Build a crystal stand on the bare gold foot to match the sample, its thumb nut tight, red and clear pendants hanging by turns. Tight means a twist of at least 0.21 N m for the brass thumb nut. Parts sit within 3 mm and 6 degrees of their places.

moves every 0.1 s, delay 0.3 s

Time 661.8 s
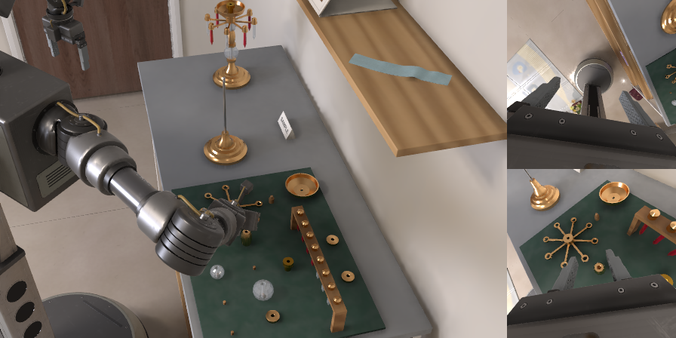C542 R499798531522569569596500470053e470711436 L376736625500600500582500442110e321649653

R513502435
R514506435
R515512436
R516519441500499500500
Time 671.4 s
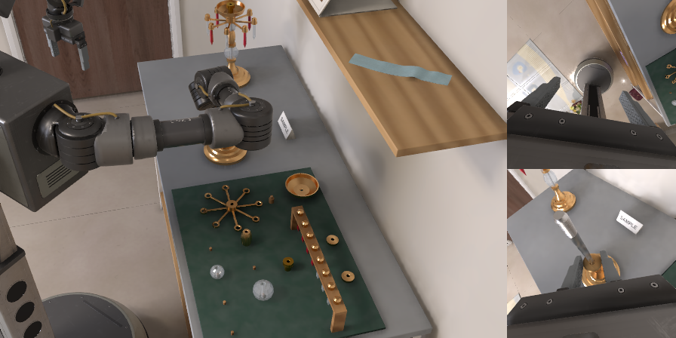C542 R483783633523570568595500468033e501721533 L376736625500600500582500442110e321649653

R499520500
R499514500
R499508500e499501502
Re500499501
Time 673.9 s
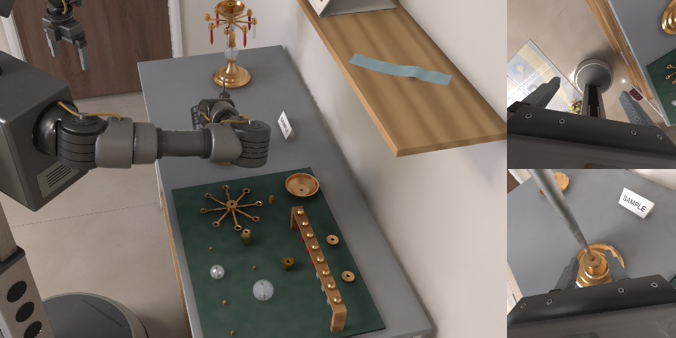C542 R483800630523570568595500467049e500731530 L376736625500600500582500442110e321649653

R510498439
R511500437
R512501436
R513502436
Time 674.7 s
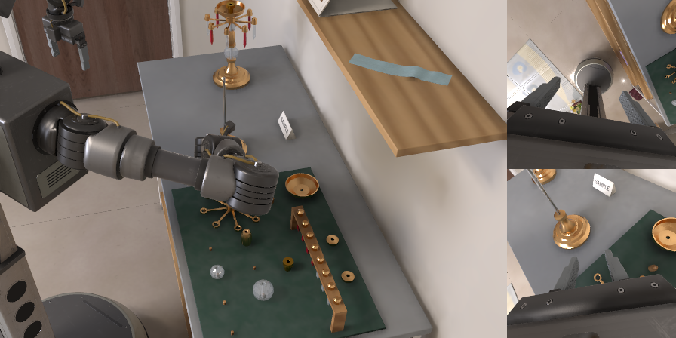C542 R488796587524570568594500467049e501726485 L376736625500600500582500442110e321649653

R512503437500501500500
R512502437501501500503e469473452
R511502436500502500500e466474457
R510501436500503500506
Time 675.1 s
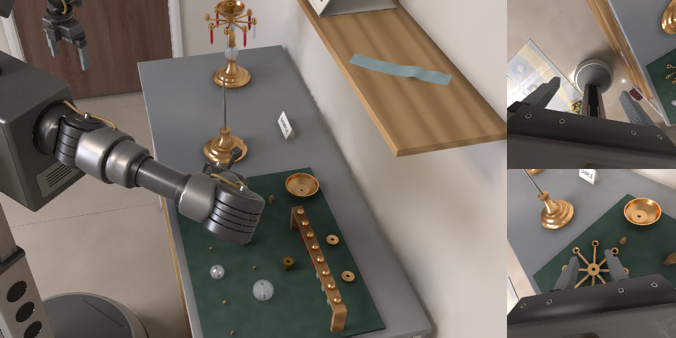C542 R493797559523570568594500467049e488715455 L376736625500600500582500442110e321649653

R508501435500505500500
R507500436500506500506
R506499435500508500500e466478475
R506499435500510500507e466481477
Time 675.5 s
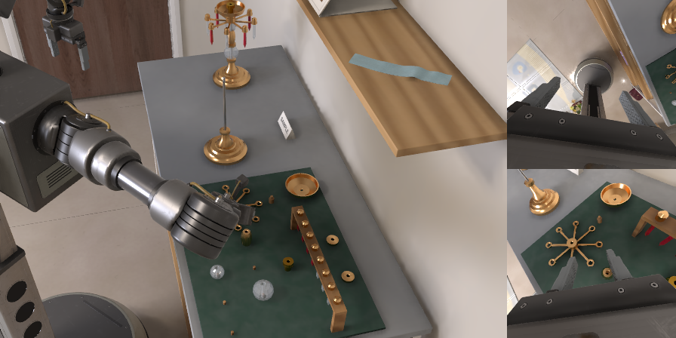C542 R496798536525570567594500465055e477707442 L376736625500600500582500442110e321649653

R507501435500512500500e467485479
R507503435500513500503
R507506438500511500500
R506507442500508500500
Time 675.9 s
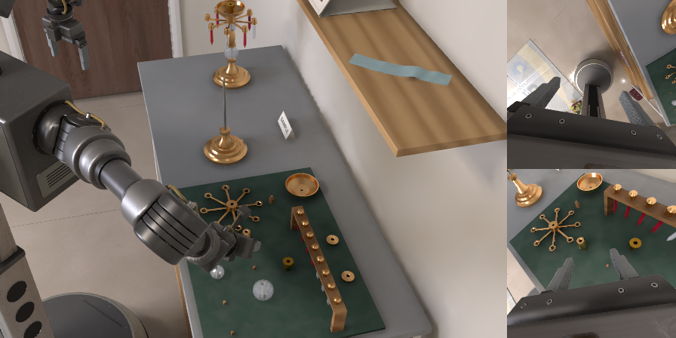C542 R498798510532569564589500455068e463697432 L376736625500600500582500442110e321649653

R504507455500505500500
R502507466
R501504483
hold
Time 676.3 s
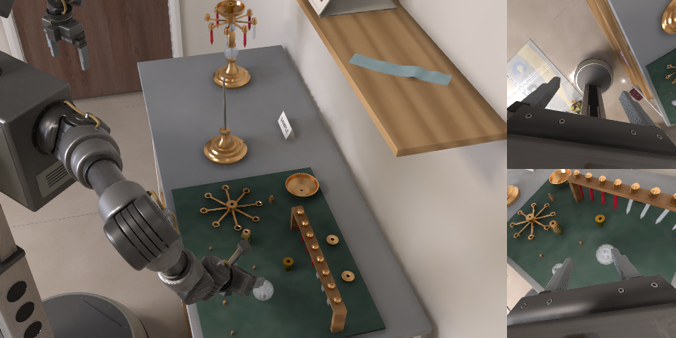C542 R501800482542569559581500442071e452694426 L376736625500600500582500442110e321649653

R500500500
R500500500
hold
hold
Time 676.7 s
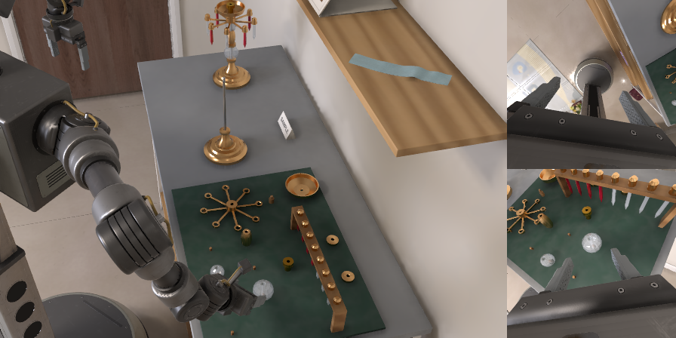C542 R501802476543569558580500441071e451694425 L376736625500600500582500442110e321649653

R505507506
R509513513
R510516515
R509514513
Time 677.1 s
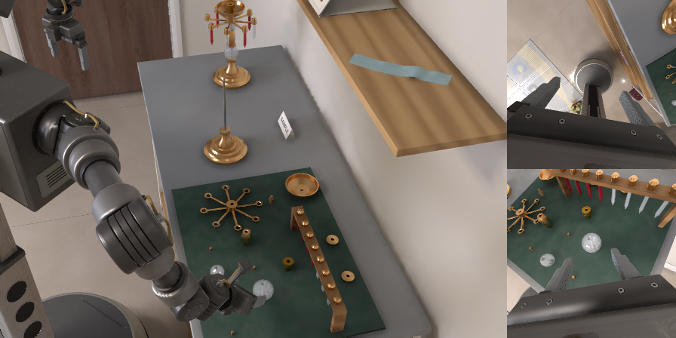C542 R501802476543569558580500440071e451694425 L376736625500600500582500442110e321649653

R508512510
R507511510
R506511510
R506512510
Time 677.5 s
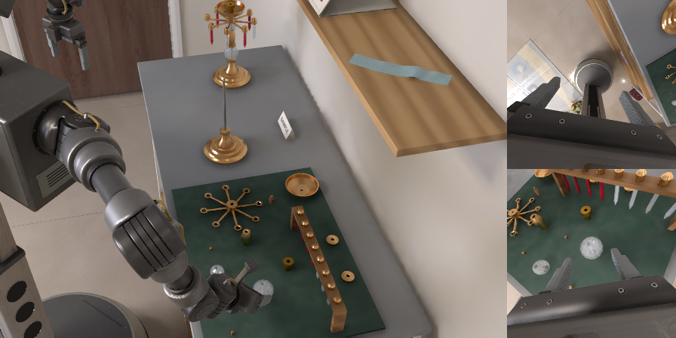C542 R505808481543569558580500440071e456700427 L376736625500600500582500442110e321649653

R507512510
R507511510
R507511509
R506510509e508512505
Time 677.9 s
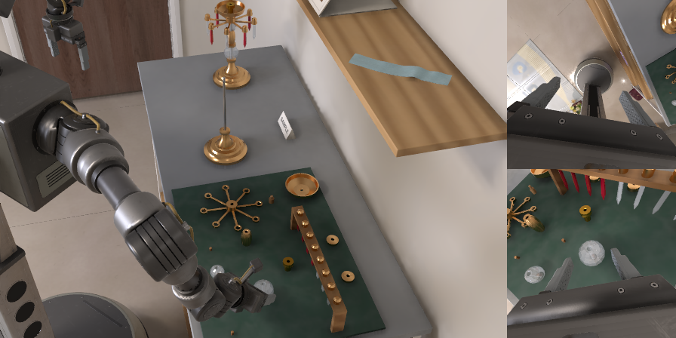C542 R508812485543569558580500440071e461705429 L376736625500600500582500442110e321649653

R504507506
hold
hold
hold
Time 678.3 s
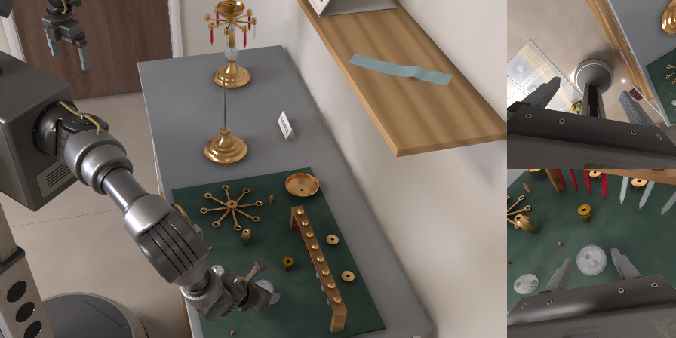C542 R511817489543569558580500441071e465709432 L376736625500600500582500442110e321649653

R499499500500500500460
R500499500500500500460
R500500500500500500460
R500500500500500500460
R500500500500500500460
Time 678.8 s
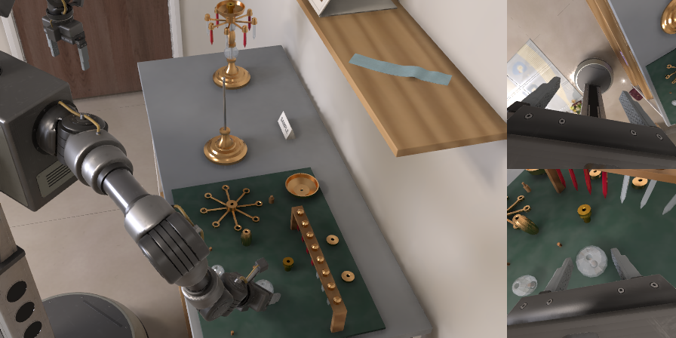C542 R511817489543569558580500440071e466710432 L376736625500600500582500442110e321649653

R500500500500500500490
R500500500500500500490
R500500500500500500490
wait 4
R500489501
R500478503
R499470510
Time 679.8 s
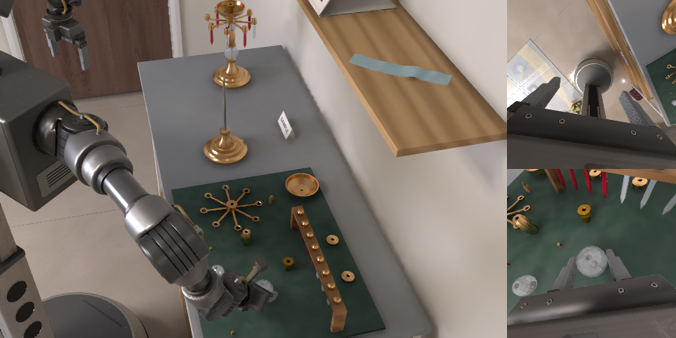C542 R511817489543569558580500440053e466710432 L376736625500600500582500442110e321649653

R499469521
R499469537
R499471550
R499476558e513502510
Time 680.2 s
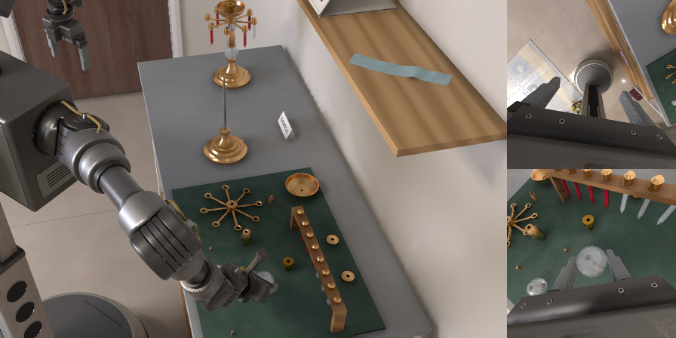C542 R511809492543570558580500440053e463705431 L376736625500600500582500442110e321649653

R499480561e518509513
R499482561
R498483562
R497484563
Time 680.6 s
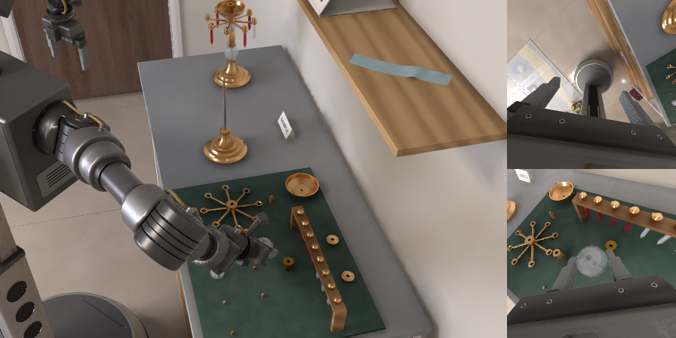C542 R511798512543570558580500440053e465701433 L376736625500600500582500442110e321649653

R497484563
R497483563
R497482561
R495480561
